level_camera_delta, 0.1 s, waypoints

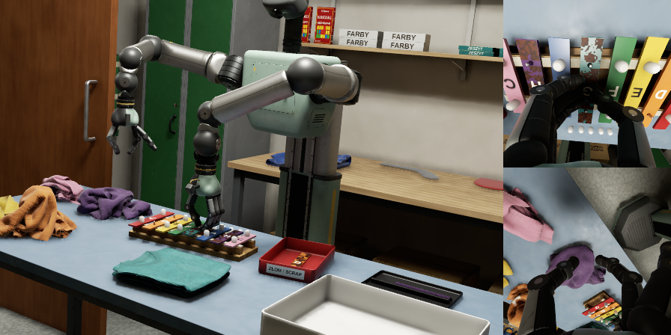R -410 395 2173, 0 100 0, 93 0 37, 24, tips 0 -22 145, 23 102 129, 0 20 147, -23 102 129. L -101 514 1759, 0 100 1, -88 0 48, 10, tips 0 13 142, 23 -15 146, 0 -15 146, -23 -15 146. Base. Camera 1380, 1 19 98, 100 -8 0

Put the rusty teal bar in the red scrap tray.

R500500501500499500501t500499500i500500500m500501501r500500500 L502474500500500500490t500467477i500520491m500520491r500520491 B500501500
